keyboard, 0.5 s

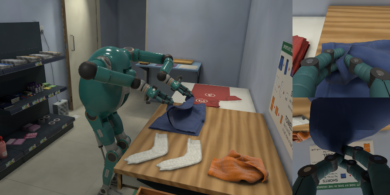R 150 467 1264, 87 40 -29, 33 -4 94, 0, tips 0 -3 145, 12 8 147, -12 -1 146. L 315 517 1561, 83 49 -26, -32 4 -95, 0, tips 0 10 145, 12 -3 147, -12 -6 145. Base. Camera 1476, 1 33 94, 100 -3 0

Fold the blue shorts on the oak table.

R> a32 f23 w14 k6 q2 l15 L> a11 f11 w2 k6 q2 l12
